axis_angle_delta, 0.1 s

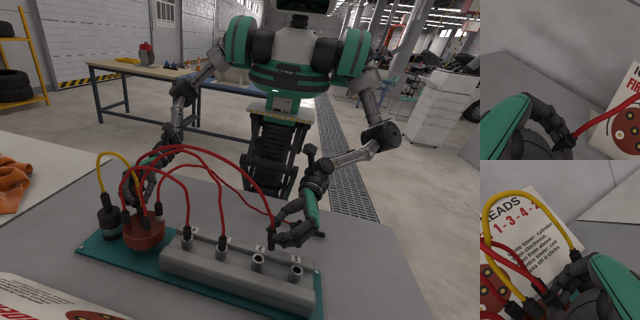R 608 -263 123, 72 54 -44, 60 -80 0, 11, tips 17 35 123, 25 62 125, 6 60 125, -10 43 56, -22 42 51. L 610 83 151, 55 -70 -46, -79 -62 -1, 11, tips 15 -34 124, 22 -60 125, 7 -60 124, -10 -43 56, -22 -42 51. Base. Camera 992 69 523, -86 -19 -48, -28 95 11

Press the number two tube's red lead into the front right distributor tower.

right position: 0.1 0.1 -1.1; rotation: -0.01 0.24 0.97 2.1; gripper: 0.0; thumb: 0.0 3.0 -1.5; index: -0.4 -2.0 -0.8; middle: -0.1 -1.5 -0.7; ring: 0.0 0.0 0.0; little: 0.1 0.0 0.1
left position: 0.1 0.0 -0.1; rotation: -0.11 0.99 -0.03 0.1; gripper: 0.0; thumb: 0.3 -3.4 -1.7; index: -0.2 1.9 -0.8; middle: -0.1 1.3 -0.6; ring: 0.0 0.1 0.1; little: 0.1 0.1 0.1
base: 0.0 0.0 0.0
